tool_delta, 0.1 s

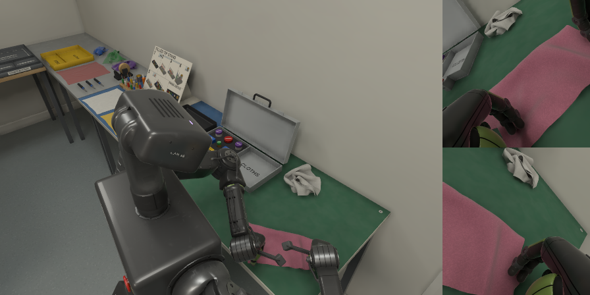R 286 914 529, 1 100 -1, 40 1 92, 29, tips 15 25 125, 24 70 126, 6 69 125, -10 40 66, -22 39 60. L 96 916 554, -1 100 0, -37 0 -93, 30, tips 15 -24 124, 23 -69 125, 6 -70 126, -10 -40 66, -21 -39 60. Base. Camera 937, -1 62 79, 100 2 0

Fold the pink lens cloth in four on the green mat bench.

R500500503500500500501t500499500i500500500m500500500r500500500l500500500 L499501503500500499501t500500501i500500500m500500500r500500500l500499500 B500500500
